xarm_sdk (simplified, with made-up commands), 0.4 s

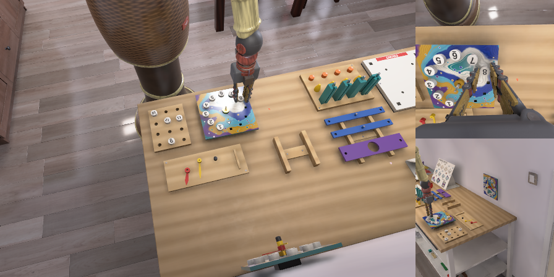R 514 -200 49, 0 0 -100, 82 57 0, 28. Base. Camera 617 -806 884, -18 41 -89, 94 34 -3
arm.set_servo_cartesian([513.9, -200.4, 48.9, 179.9, 0.3, 125.1])
arm.set_gripper_position(183)
base.move(0.0, 0.0, 0.0)

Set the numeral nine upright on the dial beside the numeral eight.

arm.set_servo_cartesian([513.3, -200.9, 58.3, 179.9, 0.3, 125.1])
arm.set_gripper_position(224)
base.move(-0.1, -0.2, 0.0)
